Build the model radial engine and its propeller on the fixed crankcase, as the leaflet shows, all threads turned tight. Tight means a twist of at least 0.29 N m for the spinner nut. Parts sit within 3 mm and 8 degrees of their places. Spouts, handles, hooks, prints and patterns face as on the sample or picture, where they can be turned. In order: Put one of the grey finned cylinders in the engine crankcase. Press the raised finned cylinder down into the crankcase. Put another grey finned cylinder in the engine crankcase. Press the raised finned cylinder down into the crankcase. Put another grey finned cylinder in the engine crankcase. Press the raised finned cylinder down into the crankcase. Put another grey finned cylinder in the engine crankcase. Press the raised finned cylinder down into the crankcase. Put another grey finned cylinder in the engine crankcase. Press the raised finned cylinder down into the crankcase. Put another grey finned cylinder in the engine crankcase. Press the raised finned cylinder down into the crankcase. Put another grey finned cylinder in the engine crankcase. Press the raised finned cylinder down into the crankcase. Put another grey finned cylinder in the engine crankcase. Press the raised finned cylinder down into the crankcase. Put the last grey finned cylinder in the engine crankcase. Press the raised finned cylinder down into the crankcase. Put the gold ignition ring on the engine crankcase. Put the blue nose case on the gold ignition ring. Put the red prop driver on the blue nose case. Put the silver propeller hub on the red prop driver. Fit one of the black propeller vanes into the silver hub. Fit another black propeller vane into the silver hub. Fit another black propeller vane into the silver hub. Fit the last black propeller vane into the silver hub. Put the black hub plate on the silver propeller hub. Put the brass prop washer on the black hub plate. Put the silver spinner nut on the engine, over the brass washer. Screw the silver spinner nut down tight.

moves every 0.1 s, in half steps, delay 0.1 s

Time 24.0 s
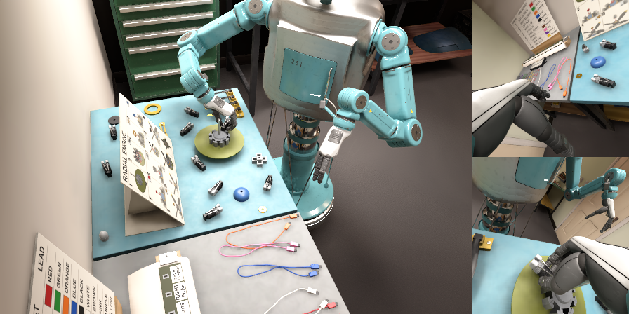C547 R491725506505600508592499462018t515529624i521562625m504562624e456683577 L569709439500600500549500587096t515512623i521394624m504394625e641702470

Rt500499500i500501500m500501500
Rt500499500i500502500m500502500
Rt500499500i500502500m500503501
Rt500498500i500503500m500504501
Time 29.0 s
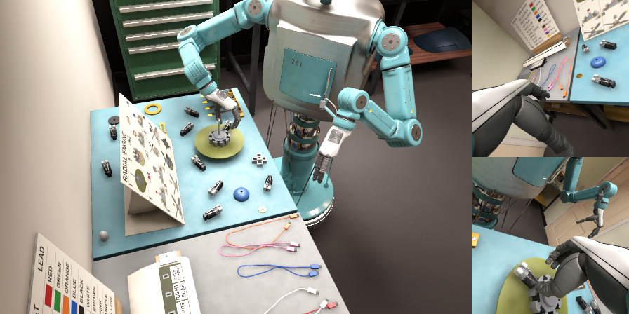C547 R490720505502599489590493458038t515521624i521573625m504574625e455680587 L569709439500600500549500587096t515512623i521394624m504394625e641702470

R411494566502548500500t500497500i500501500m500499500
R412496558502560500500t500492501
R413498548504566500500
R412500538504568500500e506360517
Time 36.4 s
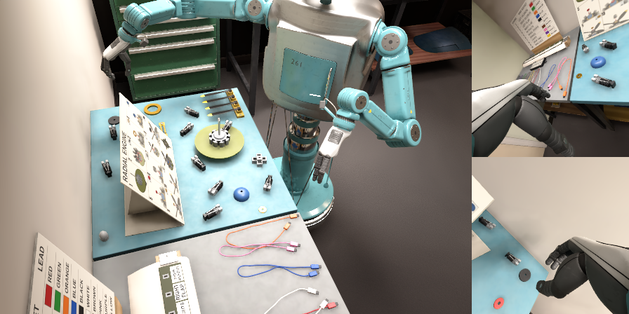C547 R393688532500600501406500466036t515521624i521572625m504572625e451654603 L569709439500600500549500587096t515512623i521394624m504394625e640702470

hold
R498504500
R495516489
R488536477
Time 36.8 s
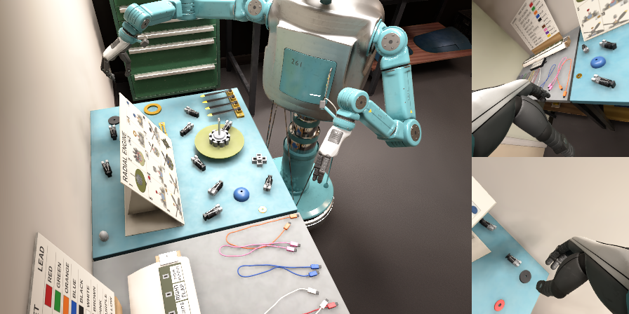C547 R393688531500600501406500466036t515521624i521572625m504572625e451655602 L569709439500600500549500587096t515512623i521394624m504394625e640702470

R480562462
R471584449
R467598441498498500500
R466602438
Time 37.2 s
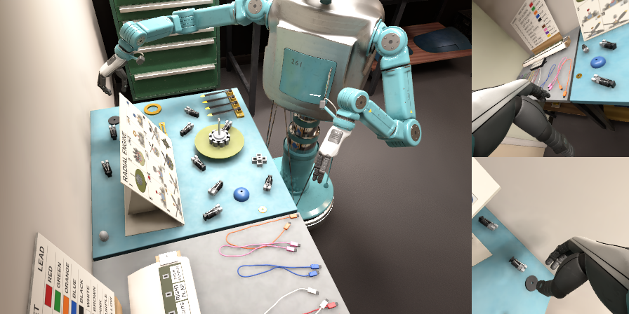C547 R388702522501600501406501466036t515521624i521572625m504573625e450665592 L569709439500600500549500587096t515512623i521394624m504394625e640702470

R467600443
R473592449
R481572464
R488550479
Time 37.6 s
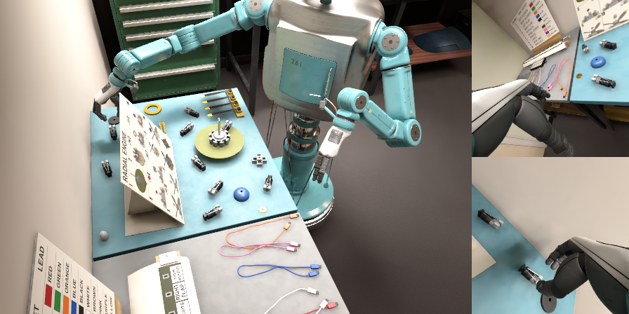C547 R382722510501600500406501465036t515521624i521572625m504573625e452676576 L569709439500600500549500587096t515512623i521394624m504394625e640702470

R495526491
R498508498
hold
hold
R498514502
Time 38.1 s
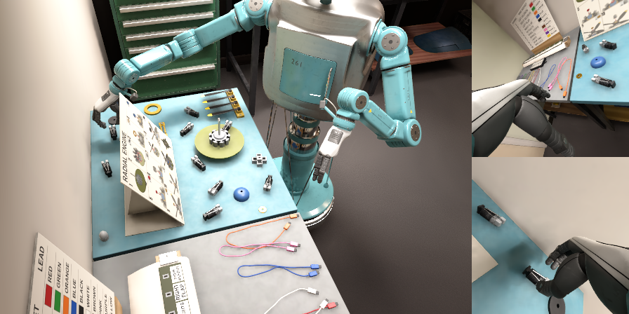C547 R381727508500600500406500465036t515521624i521572625m504573625e454678571 L569709439500600500549500587096t515512623i521394624m504394625e640702470

R496530502
R498540502
R500542500500502502500
R500536500
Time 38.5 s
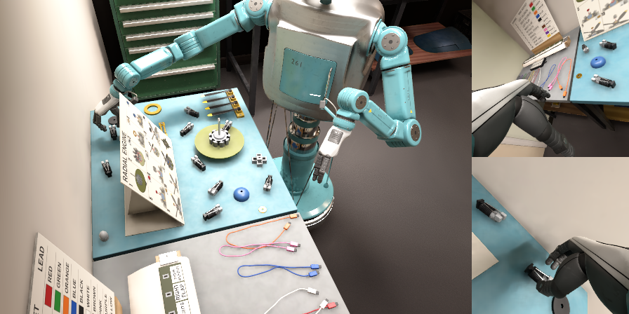C547 R381732509500600500406500465036t515521624i521572625m504573625e454679569 L569709439500600500549500587096t515512623i521394624m504394625e640702470

R500528500
hold
hold
R500500500
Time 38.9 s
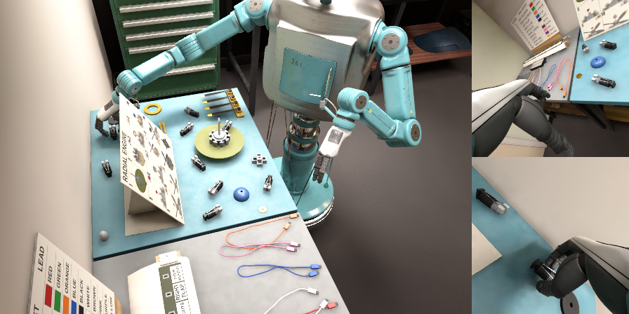C547 R381738509500600500406500466036t515521624i521572625m504573625e456681568 L569709439500600500549500587096t515512623i521394624m504394625e640702470

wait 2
Rt500505500i500496500m500495500
hold
Ri500496500m500495500
Rt500504500i500496500m500495500
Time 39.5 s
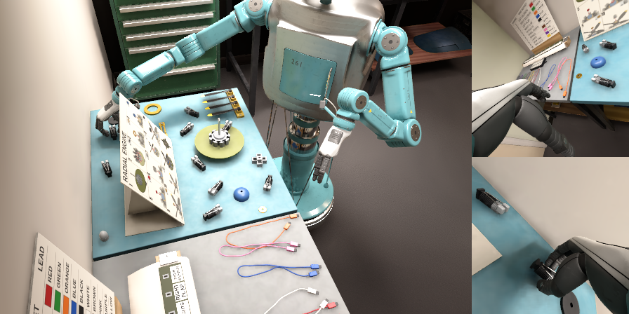C547 R381738509500600500406500466030t516524624i521569625m504569625e456681568 L569709439500600500549500587096t515512623i521394624m504394625e640702470

Ri500496500m500495500
Rt499503500i500496500m500495500
Rt499503500i500496500m500495500
Rt500499500i500496500m500501500
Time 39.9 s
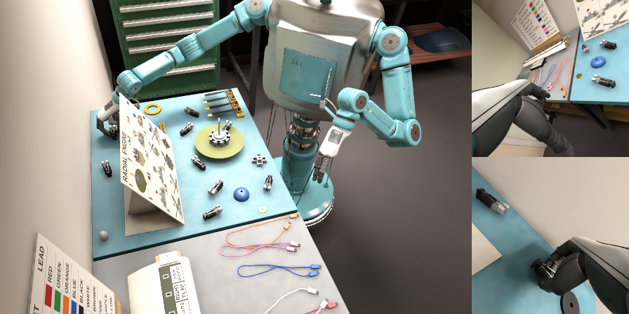C547 R381738509500600500406500466022t516527624i521565625m504564625e456681568 L569709439500600500549500587096t515512623i521394624m504394625e640702470

Rt500505499i500498499m500498499
Rt501515496i500493498m500495498
Rt502525492i499488495m501492497
Rt502525491i499485495m501491497
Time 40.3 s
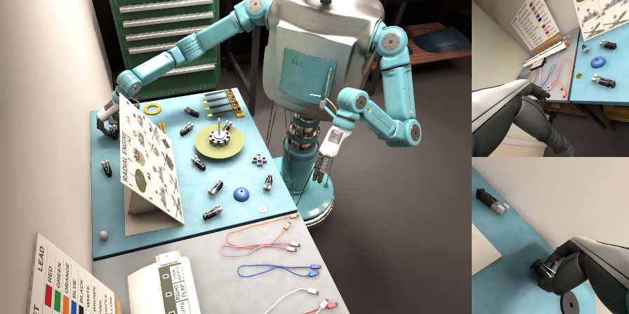C547 R381738509500600500406500466020t515528624i521563625m504563625e456681568 L569709439500600500549500587096t515512623i521394624m504394625e640702470

R500490500t502525491i499484494m501490496
R500474500
R506464505
R517464512
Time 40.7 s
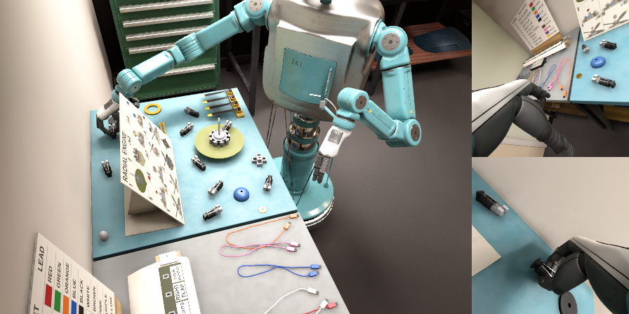C547 R381735509499600500406499466018t515530624i521563625m505563625e455680569 L569709439500600500549500587096t515512623i521394624m504394625e640702470

R536470524500494500500e494490568
R563474536500488500500
R584478542500476498500
R597480539500460498500
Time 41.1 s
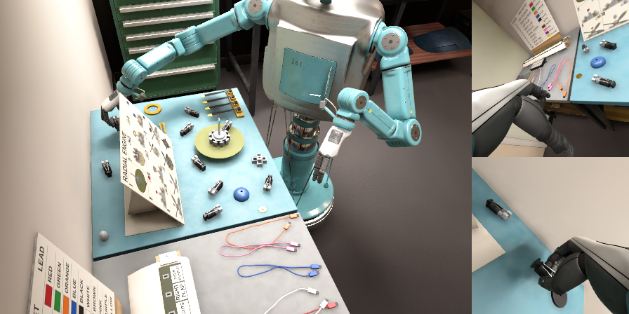C547 R388729513499600500407499462018t515530624i521563625m505563625e454678583 L569709439500600500549500587096t515512623i521394624m504394625e640702470

R599482532500446498500
R600484524500438498500
R599486515500434498500
R598486505500432498500
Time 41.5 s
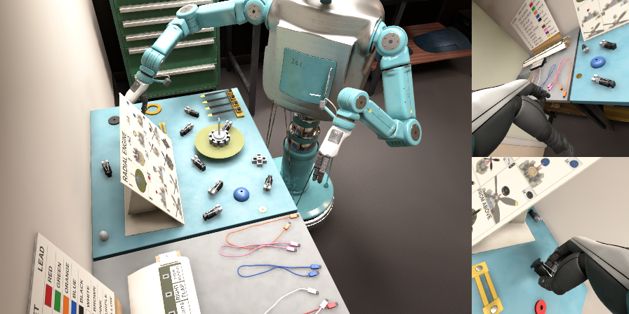C547 R408725521499600500426499432018t515530624i521563625m505563625e454665604 L569709439500600500549500587096t515512623i521394624m504394625e640702470

R597488497500430498500
R595488491500430498500
R592488483500432498500
R589488472500432498500
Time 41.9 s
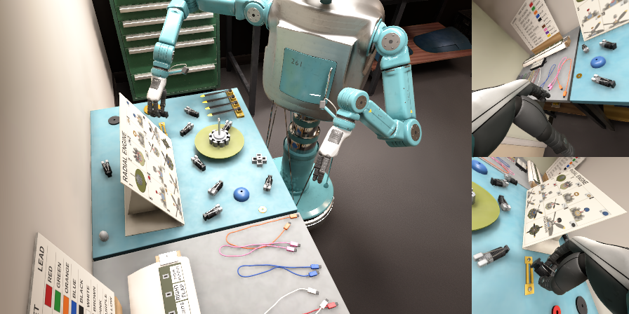C547 R429722521499600500468500405018t515530624i521563625m505563625e453646608 L569709439500600500549500587096t515512623i521394624m504394625e640702470

R588492462498432498500e503578492
R585492456498432498500e504604474
R579492449500432498500e505612450
R576494443500432500500
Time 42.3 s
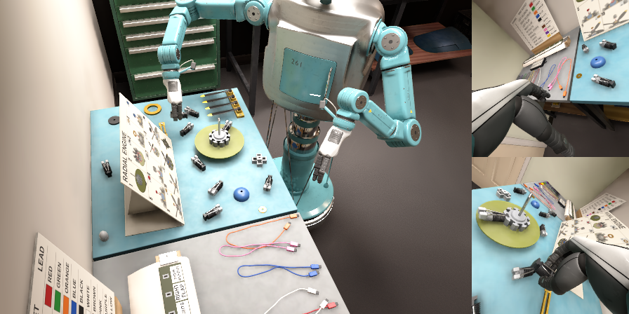C547 R448720514499600500517500401018t515530624i521563625m505563625e453659606 L569709439500600500549500587096t515512623i521394624m504394625e640702470

R575496433500436500500
R571498424500442500500
R568502418500452500500
R560504415500468500500
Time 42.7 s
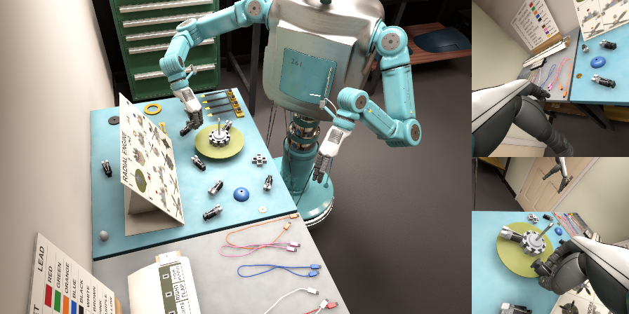C547 R464719500500600500560500420018t515530624i521563625m505563625e454679588 L569709439500600500549500587096t515512623i521394624m504394625e640702470

R545508428500482500500
R529514449
R515514471
R505506488
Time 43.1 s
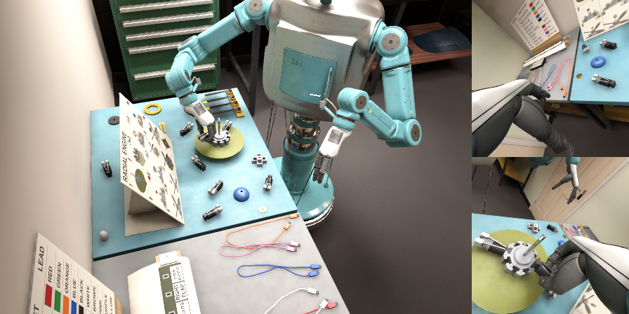C547 R474721485500600500572500431018t515530624i521563625m505563625e458685569 L569709439500600500549500587096t515512623i521394624m504394625e640702470

hold
hold
R500504498498498500500
R500508498496494500500
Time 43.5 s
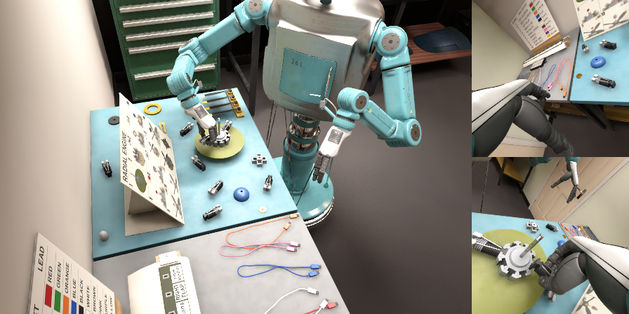C547 R475722483500600499572500431018t515530624i521563625m505563625e458686568 L569709439500600500549500587096t515512623i521394624m504394625e640702470

R502512498
R500510498498498500500
R502508498498498502500
R502504498496500502500
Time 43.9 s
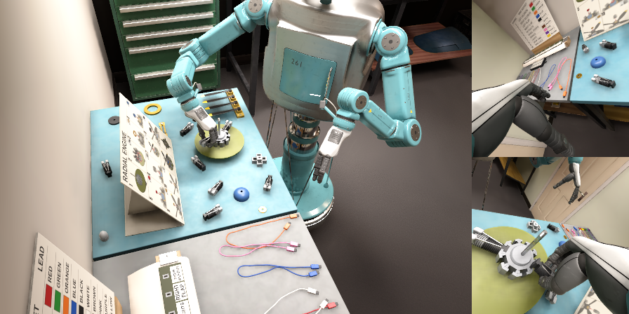C547 R475724483500600498574498433018t515530624i521563625m505563625e459687568 L569709439500600500549500587096t515512623i521394624m504394625e640702470

R500504502496500504500
R498502504495500506500
R500504504495500506500
R500504502493500505500
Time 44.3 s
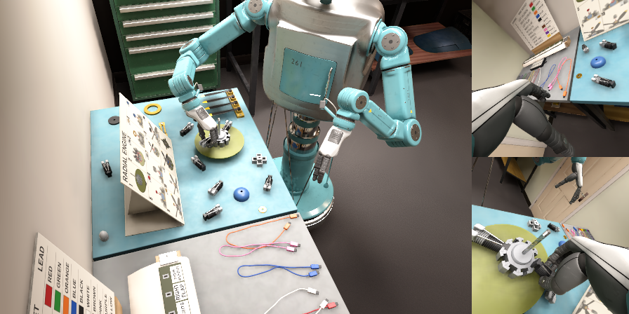C547 R475725483497600494574498433018t515530624i521563625m505563625e459687569 L569709439500600500549500587096t515512623i521394624m504394625e640702470

R502504500493500505500
R502506500493500505500
Rt504524491i500485495
hold
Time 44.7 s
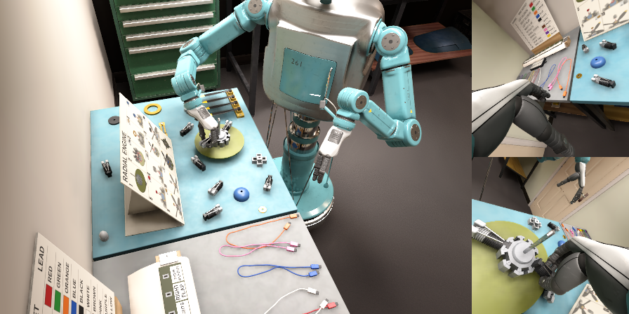C547 R475725483493599490574498433018t515530624i521562625m505563625e459687571 L569709439500600500549500587096t515512623i521394624m504394625e640702470

hold
Rt501513497i499492498m500494498
Rt499500500i499500500m500499500
Rt499499500i499501500m500501500
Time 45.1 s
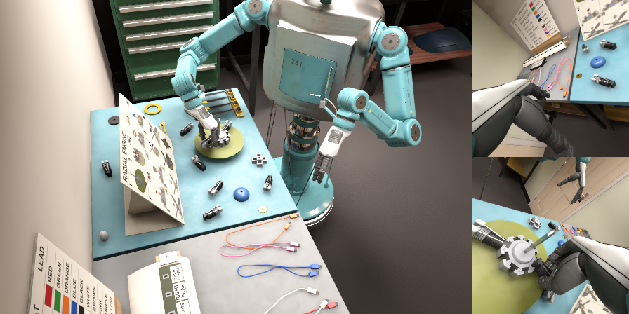C547 R475725483493599490574498433019t516529624i522563625m505563626e459687572 L569709439500600500549500587096t515512623i521394624m504394625e640702470

Rt500499500i500502500m500502500
Rt500499500i500502500m500502500
Rt500498500i500502500m500503500
Rt500491500i500508500m500509500
Rt500487500i500514500m500514499
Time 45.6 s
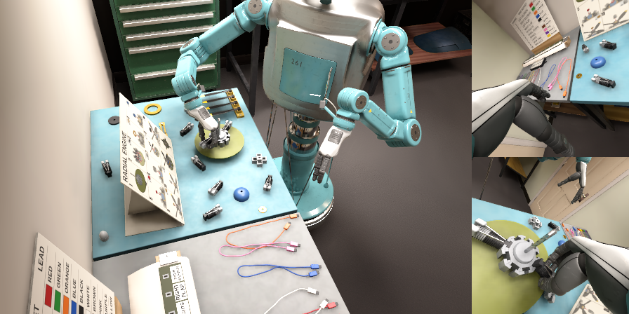C547 R475726483493599490574498433024t515527624i521566625m505566626e459688572 L569709439500600500549500587096t515512623i521394624m504394625e640702470

hold
hold
hold
Ri500501500
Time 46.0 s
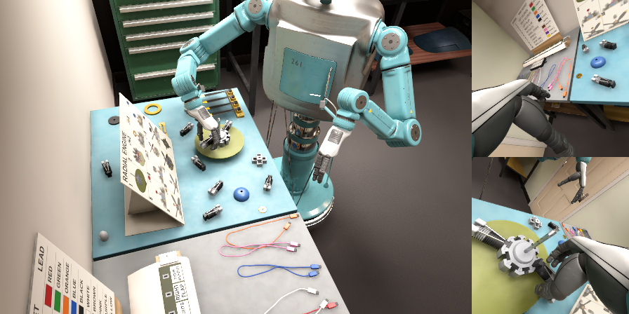C547 R475726483493599490574498433050t515514624i521579625m505580625e459688572 L569709439500600500549500587096t515512623i521394624m504394625e640702470

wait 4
R500498500
hold
hold
R500498500
R500488500
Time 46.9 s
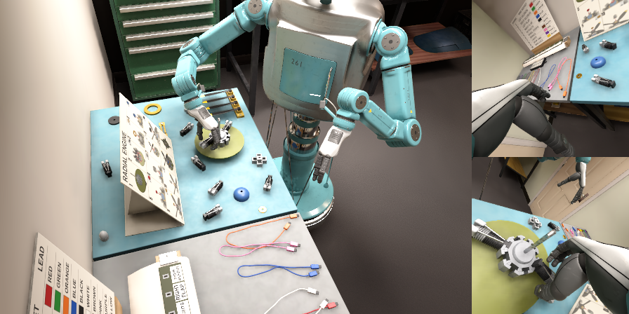C547 R475725483493599490574498433051t515513624i521580625m505580625e459687572 L569709439500600500549500587096t515512623i521394624m504394625e640702470

R500468500
R504460500502500498500
R514466499505502494500
R524478496509502487500
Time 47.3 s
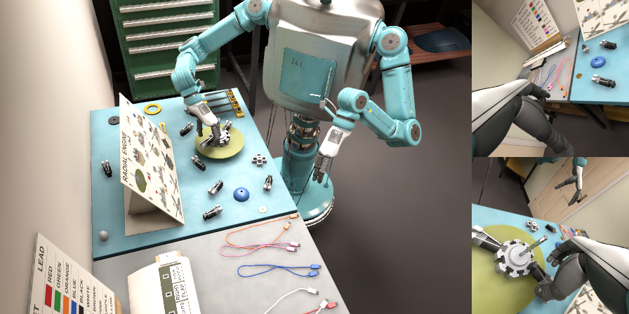C547 R475720483494599490574498433051t515513624i521580625m505580625e458686571 L569709439500600500549500587096t515512623i521394624m504394625e640702470

R537492495514502481500
R537502495514502479500
R532508497510502481500
R522514498507502487500
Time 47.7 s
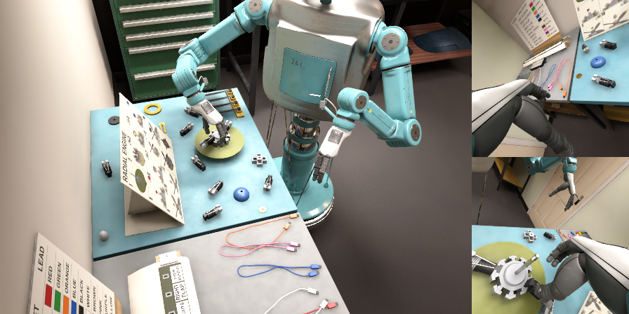C547 R482717482505600498573495431051t515513624i521580625m505580625e459686566 L569709439500600500549500587096t515512623i521394624m504394625e640702470

R512522499
R506526499
R502528500
R502528502
